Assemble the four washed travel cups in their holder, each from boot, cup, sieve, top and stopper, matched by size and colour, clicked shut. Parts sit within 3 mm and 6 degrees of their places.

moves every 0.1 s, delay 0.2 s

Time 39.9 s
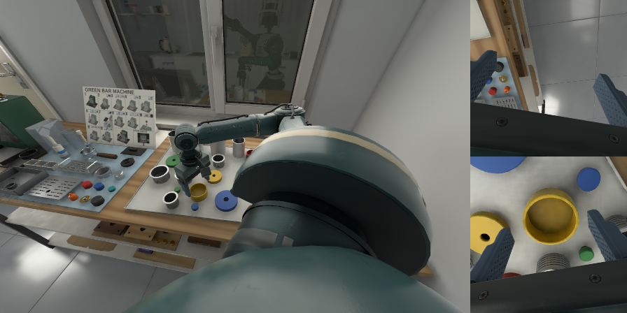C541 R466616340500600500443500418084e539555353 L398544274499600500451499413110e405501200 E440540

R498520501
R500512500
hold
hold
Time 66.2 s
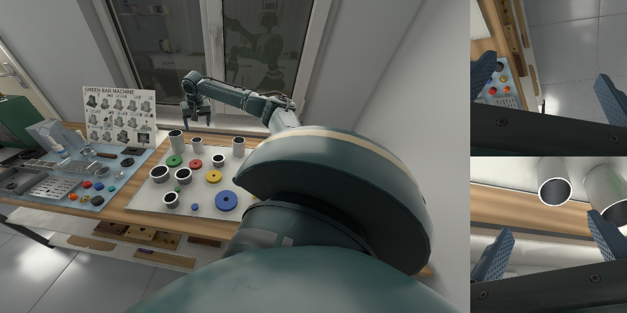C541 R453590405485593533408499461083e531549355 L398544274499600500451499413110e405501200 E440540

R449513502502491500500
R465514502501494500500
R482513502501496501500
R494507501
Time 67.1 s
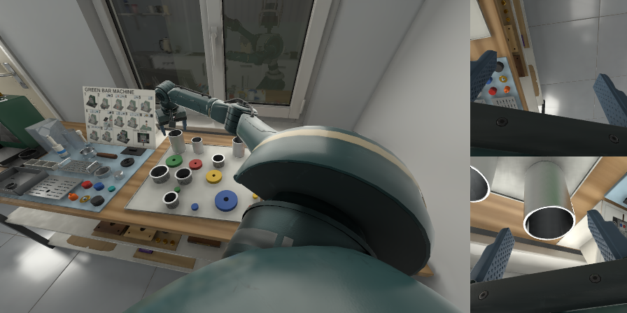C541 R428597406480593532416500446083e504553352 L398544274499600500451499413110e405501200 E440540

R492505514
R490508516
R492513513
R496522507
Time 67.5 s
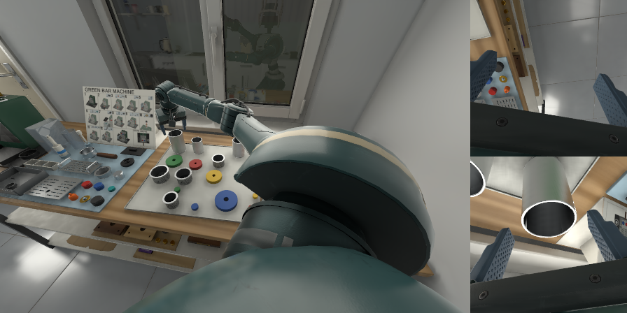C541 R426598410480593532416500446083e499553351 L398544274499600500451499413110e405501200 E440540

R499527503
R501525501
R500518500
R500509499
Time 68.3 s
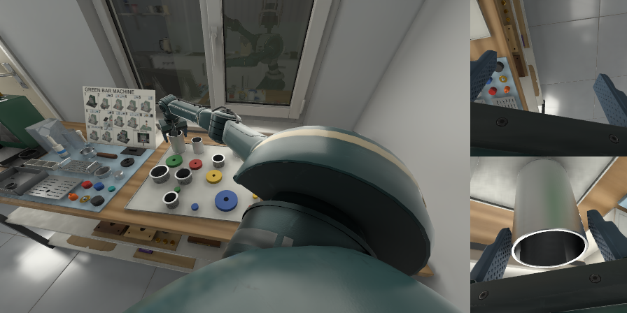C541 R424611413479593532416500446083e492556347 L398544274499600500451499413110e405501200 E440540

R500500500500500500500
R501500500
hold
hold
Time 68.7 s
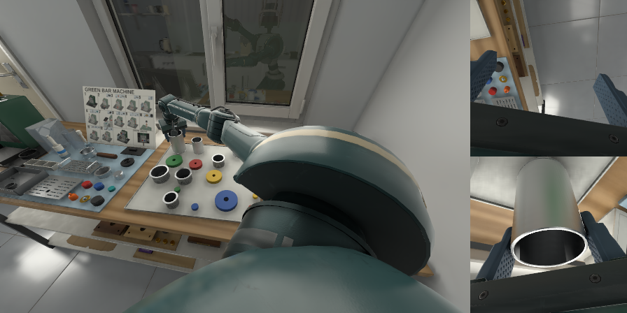C541 R424611413480593532416500446068e492556347 L398544274499600500451499413110e405501200 E440540

R500497500
R500489500
R502475500
R506460499e514483509
R513452498
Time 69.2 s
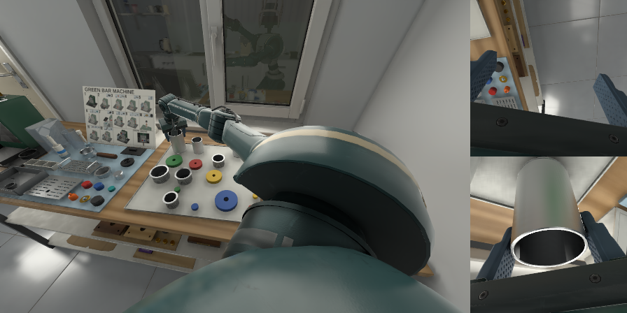C541 R424608413480593532416500446068e493555348 L398544274499600500451499413110e405501200 E440540

R523452496
R534460495
R544471494
R552482492
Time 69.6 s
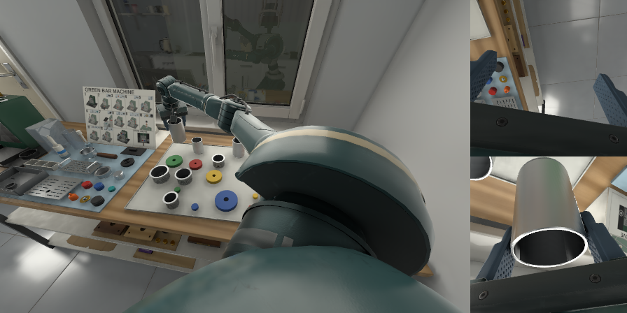C541 R429592412480593532416500446068e501550352 L398544274499600500451499413110e405501200 E440540

R555489492
R556493492
R557494491
R558496491
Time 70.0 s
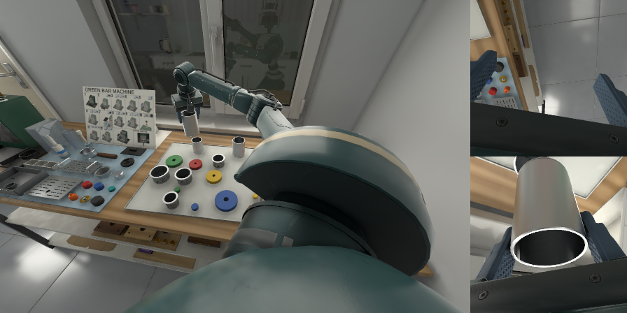C541 R452582409480592532416500446068e529548355 L398544274499600500451499413110e405501200 E440540

R557497492
R556498492
R557498492
R556498491e550478475
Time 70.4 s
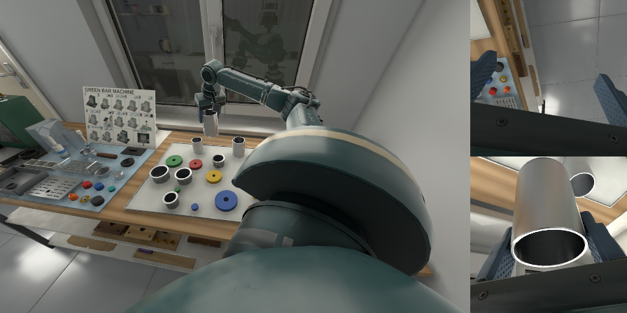C541 R475581406480593532416500446068e553542350 L398544274499600500451499413110e405501200 E440540

R557498491e546480471
R557499491e541480469
R557500492e537480467
R556500492e533482466
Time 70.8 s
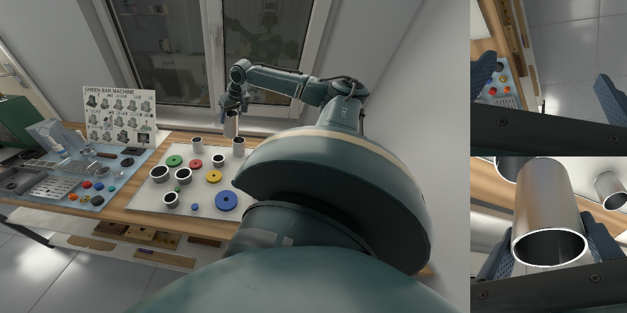C541 R499580402480593532416500446068e572533339 L398544274499600500451499413110e405501200 E440540

R556500491e530486465
R557501491e527490465
R557502491e524495466
R556502492
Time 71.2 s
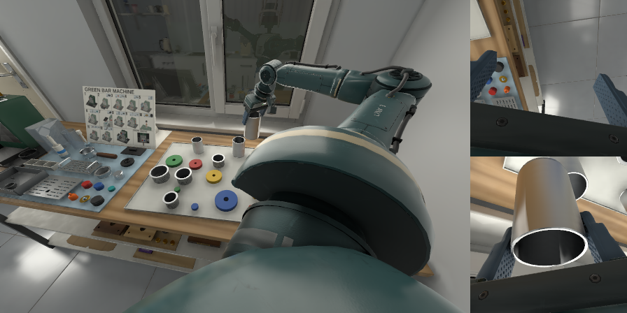C541 R519580400480593532416500446068e583528328 L398544274499600500451499413110e405501200 E440540

R556503491
R556504491
R556505491
R556506492
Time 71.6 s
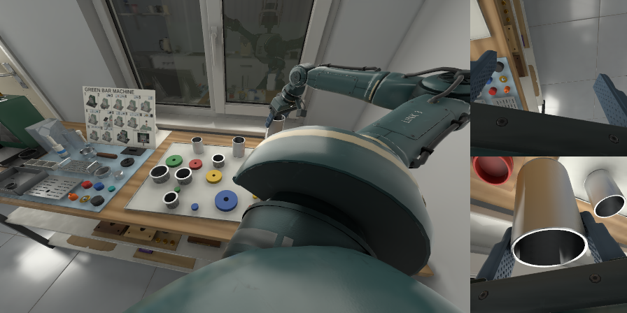C541 R543581396480593532416500446068e592526314 L398544274499600500451499413110e405501200 E440540

R556508492
R555510491
R554513491
R553516492
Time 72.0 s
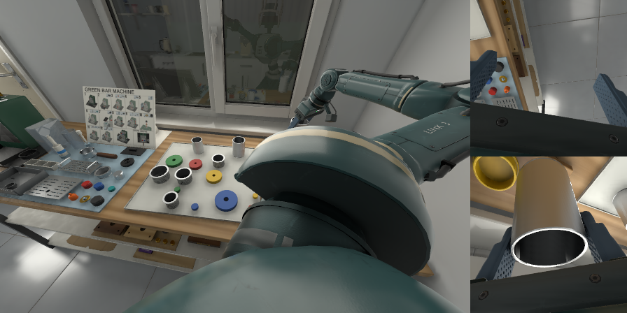C541 R569584393480593532416500446068e598529301 L398544274499600500451499413110e405501200 E440540

R551520492
R544521493
R531520495
R515515497
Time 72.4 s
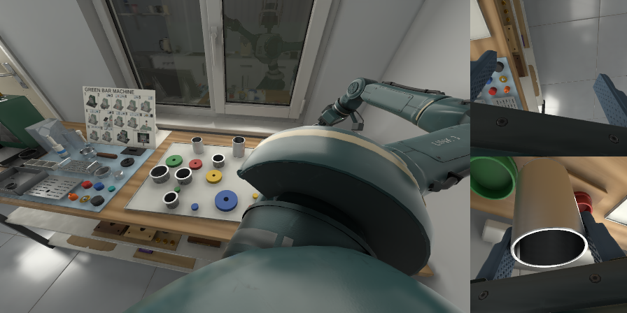C541 R588590390480593532416500446068e599533298 L398544274499600500451499413110e405501200 E440540

R505507499
R501501500
R500499500
hold
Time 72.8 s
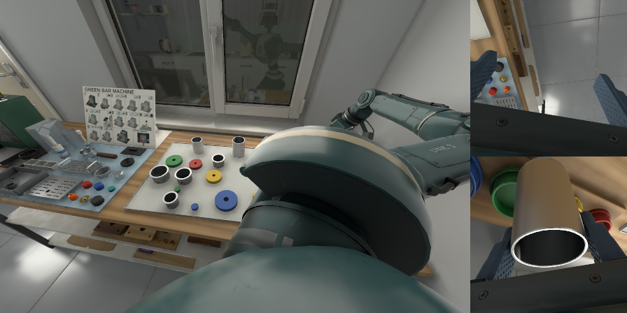C541 R596597389480593532416500446068e600537297 L398544274499600500451499413110e405501200 E440540

R501500503
R505500510
R508500517
R510501520
R510502521
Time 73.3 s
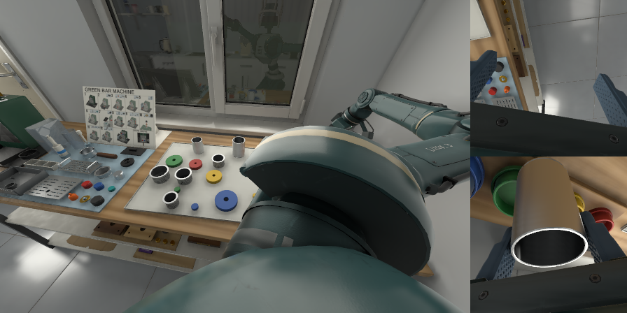C541 R598597392480593532416500446068e599538301 L398544274499600500451499413110e405501200 E440540

R510502520
R509503518
R506504512
R503505506
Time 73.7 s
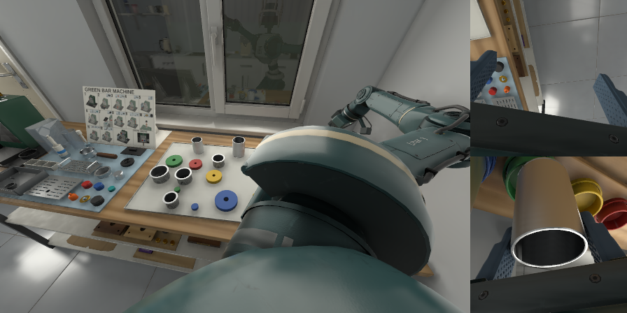C541 R601597399480593532416500446068e596540309 L398544274499600500451499413110e405501200 E440540

R502507501
R500509500
R500510500
R500510500
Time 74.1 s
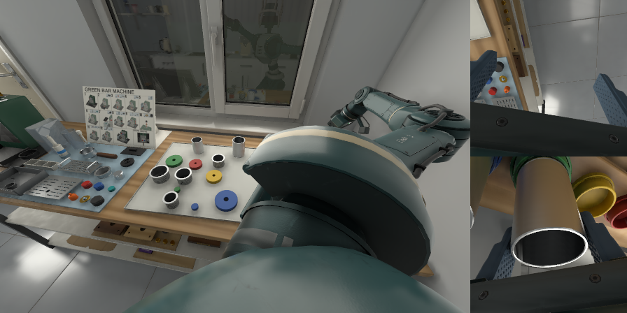C541 R603600402480593532416500446068e594542313 L398544274499600500451499413110e405501200 E440540

R500510500
R500510500
R500509500
R500507500
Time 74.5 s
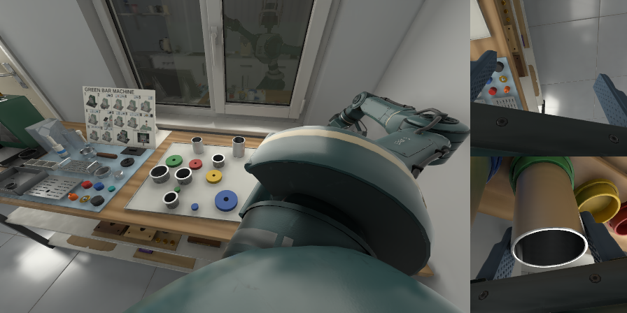C541 R603604402480593532416500446068e594544313 L398544274499600500451499413110e405501200 E440540

hold
hold
hold
R500501500
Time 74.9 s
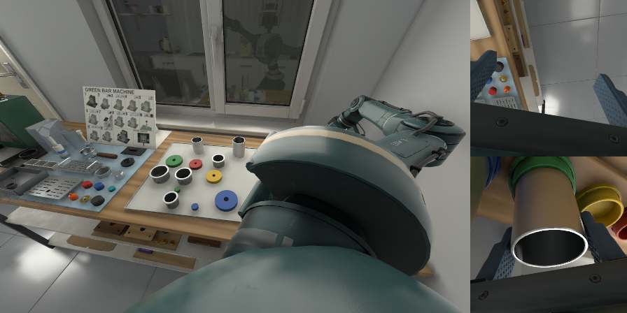C541 R603606403480593532416501446068e594545314 L398544274499600500451499413110e405501201 E440540

hold
hold
hold
R500500500
hold
hold
hold
R500500500500500500511
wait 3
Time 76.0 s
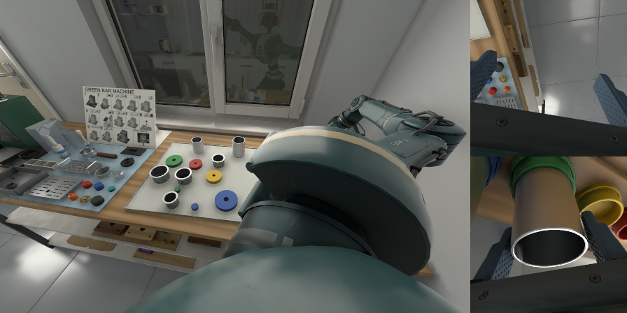C541 R603606403480593532416500446079e594545313 L398544274499600500451499413110e405501200 E440540

hold
R500493500
R500484500
R499469500
R497455500499500500496
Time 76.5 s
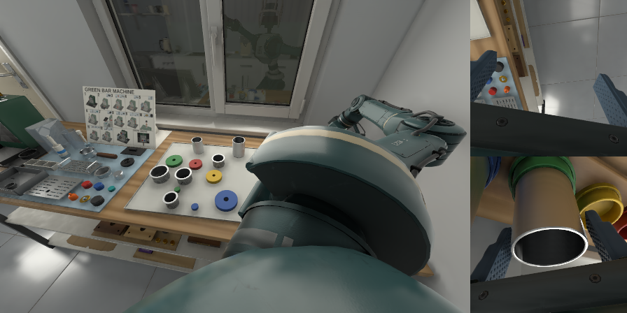C541 R603605403480593532416500446079e594544313 L398544274499600500451499413110e405501200 E440540

R494447500
R489445500499500500500
R482450500498500499500
R474459500498500499500
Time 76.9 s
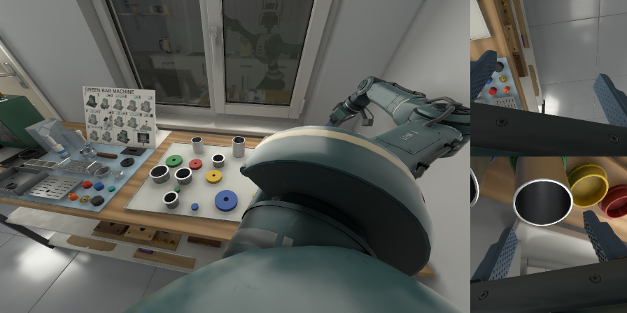C541 R602589403480593531416500446075e594537313 L398544274499600500451499413110e405501200 E440540

R464477501497500498500
R457495501496500498500
R450508501495500497500
R448513501495500497500e493491510
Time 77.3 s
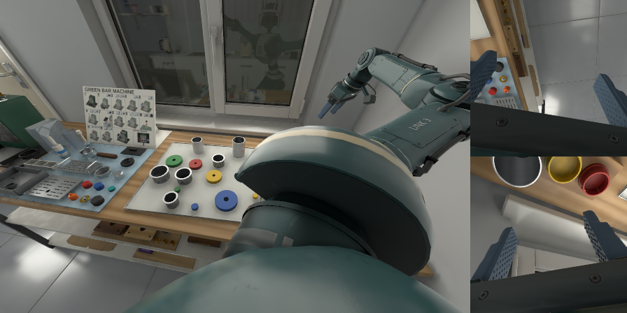C541 R589572402483595527416500446075e593528313 L398544274499600500451499413110e405501201 E440540

R446515500495500497500
R446516500495500498500
R446516500495499498500
R446515501495499497500
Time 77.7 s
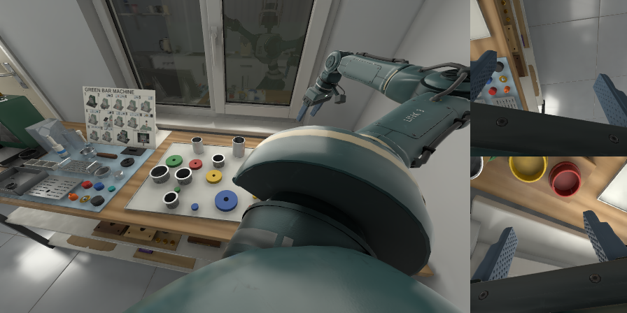C541 R568577402488597521415501447075e589525318 L398544274499600500451499413110e405501200 E440540

R446515501495500497500
R446515500495500497500
R446515500495500497500
R446515500495500497500
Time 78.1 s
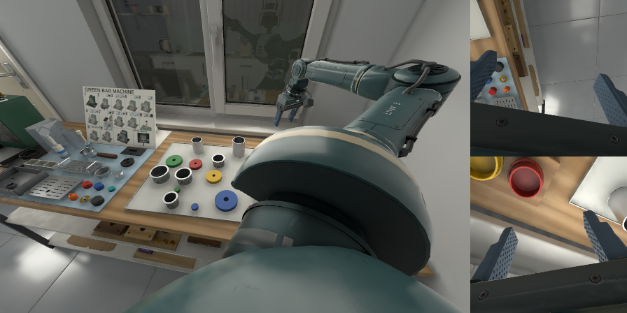C541 R545584402492599513416500446075e582526329 L398544274499600500451499413110e405501200 E440540

R446516500495500497500
R447516500495500497500
R448518500495500497500
R451520500495500498500
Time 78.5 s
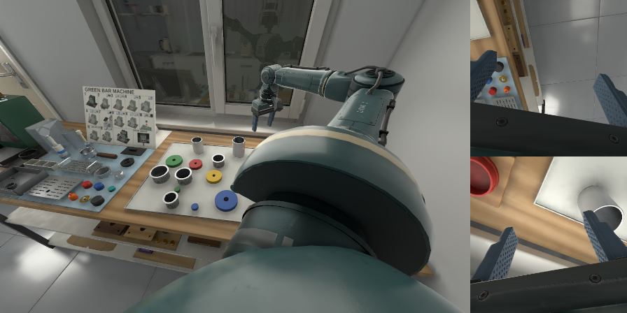C541 R523590402497600506416500446075e570533341 L398544274499600500451499413110e405501200 E440540

R465521500497500498500
R480519500498500499500
R493512501
hold
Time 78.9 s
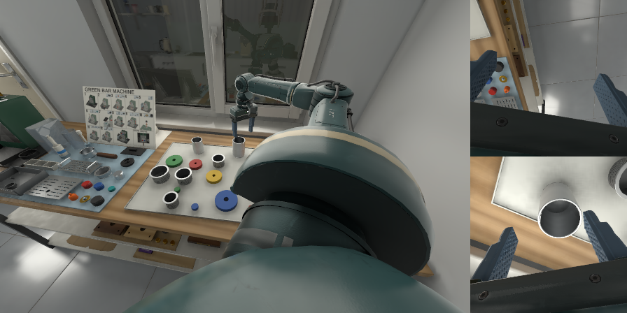C541 R506598401500600500416500446075e558541348 L398544274499600500451499413110e405501200 E440540

R500500500
hold
R500500500
R499505501
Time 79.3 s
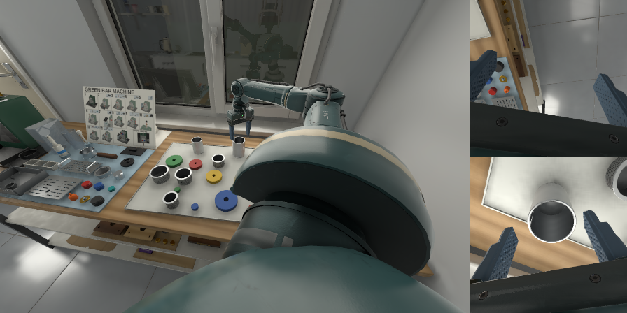C541 R505601402500600500416500447075e558541349 L398544274499600500451499413110e405501200 E440540

R498512502
R497523503
R497531504
R497529503
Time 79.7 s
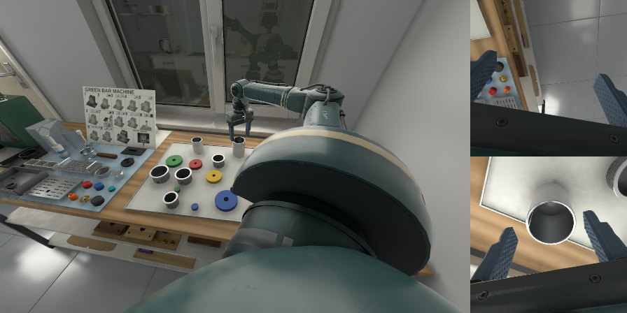C541 R504603402500600500416500447075e557542349 L398544274499600500451499413110e405501200 E440540

R499521501
R499510500
hold
hold
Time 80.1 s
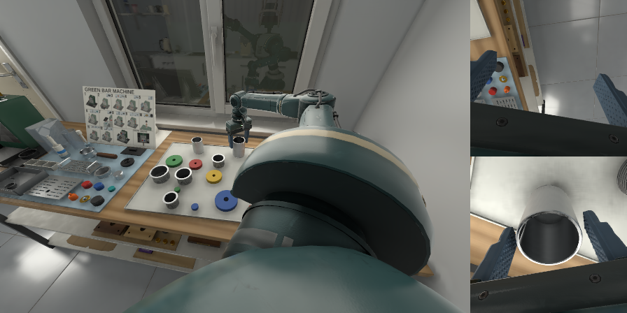C541 R503614403500600499416500446075e554545350 L398544274499600500451499413110e405501200 E440540

R500500500501500500474
hold
hold
hold
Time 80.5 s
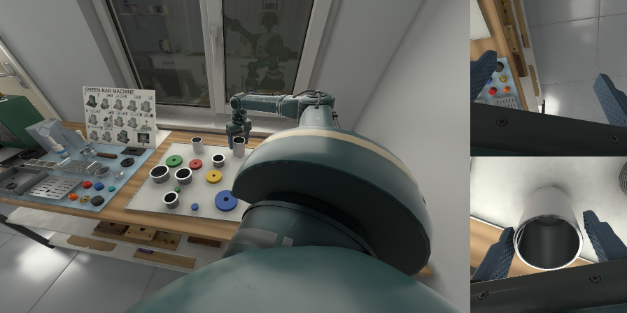C541 R503615403500600500416500446067e554545350 L398544274499600500451499413110e405501200 E440540

hold
hold
R501499500
R502492499
R504484497
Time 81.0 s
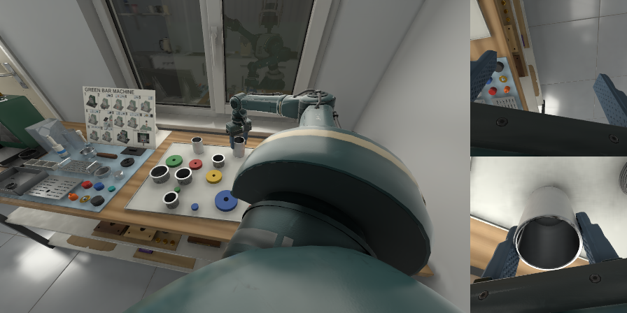C541 R503615403500600500416500447060e555545350 L398544274499600500451499413110e405501200 E440540

R514477491
R527475485
R540480480
R546487478e535470475
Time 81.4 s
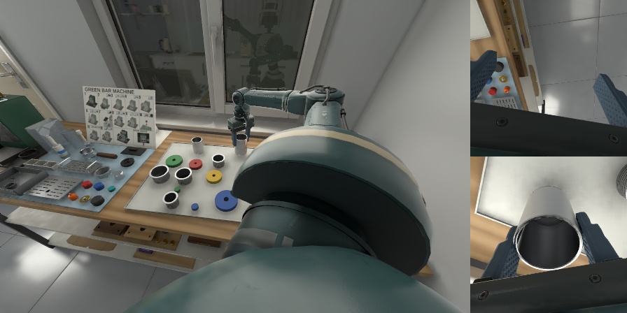C541 R507608400500600501416500447060e558542348 L398544274499600500451499413110e405501200 E440540

R550491481e533473472
R553492485499500500500e529477472
R555492491
R555492496
